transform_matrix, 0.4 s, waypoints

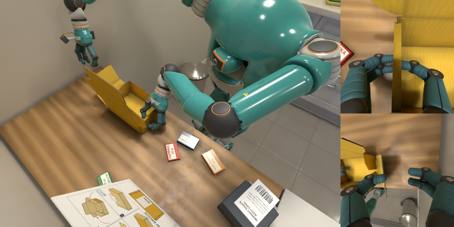R 567 -379 143, 19 26 -95, 26 -94 -21, 41, tips 0 -30 130, 12 29 131, -12 29 130. L 482 -41 17, 58 17 -80, 25 -97 -3, 4, tips 0 10 128, 12 -11 130, -12 -11 130. Base. Camera 645 347 655, -34 -49 -80, -83 56 1
right matrix: 0.947 0.258 0.191 0.567 0.204 -0.943 0.262 -0.379 0.248 -0.209 -0.946 0.143; gripper: 0.041; thumb: 0.000 -0.030 0.130; index: 0.012 0.029 0.131; middle: -0.012 0.029 0.130
left matrix: 0.774 0.255 0.579 0.482 0.188 -0.967 0.174 -0.041 0.604 -0.026 -0.796 0.017; gripper: 0.004; thumb: 0.000 0.010 0.128; index: 0.012 -0.011 0.130; middle: -0.012 -0.011 0.130
base: 0.000 0.000 0.000

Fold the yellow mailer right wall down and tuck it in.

right matrix: 0.936 0.263 0.233 0.570 0.197 -0.942 0.271 -0.381 0.291 -0.208 -0.934 0.101
left matrix: 0.766 0.257 0.589 0.482 0.179 -0.966 0.189 -0.041 0.618 -0.039 -0.786 0.010; gripper: 0.000; thumb: 0.000 0.000 0.122; index: 0.012 -0.001 0.124; middle: -0.012 -0.003 0.126
